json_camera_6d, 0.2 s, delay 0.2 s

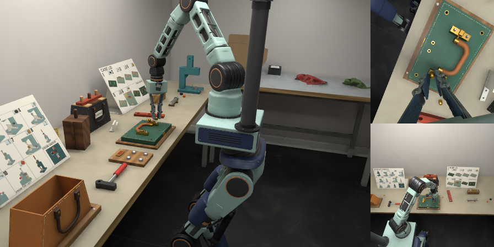R -150 -44 1659, -4 94 35, -90 12 -43, 16. Base. Camera 638, 4 -94 -35
{"arm": {"position": [-0.150, -0.044, 1.659], "rotation": [0.443, 0.327, -0.835, -0.895, 0.118, -0.429], "gripper": 0.016}, "base": [0.000, 0.000, 0.000]}

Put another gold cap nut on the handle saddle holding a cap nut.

{"arm": {"position": [-0.149, -0.033, 1.667], "rotation": [0.442, 0.327, -0.835, -0.896, 0.118, -0.428], "gripper": 0.000}, "base": [0.000, 0.000, 0.000]}
